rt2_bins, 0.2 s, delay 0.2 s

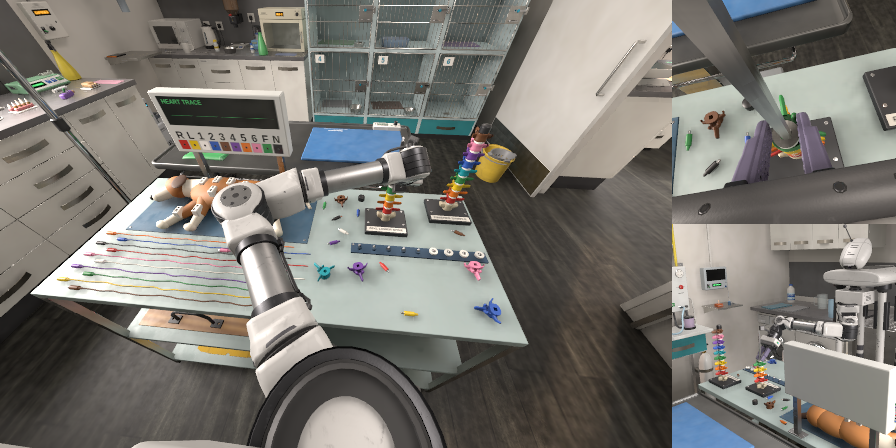R 853 -116 184, 70 0 -71, 1 -100 0, 26. Base. Camera 250 8 606, 69 7 -72, 10 -100 0

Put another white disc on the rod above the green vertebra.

0 128 128 128 128 128 128 163 128 128 128
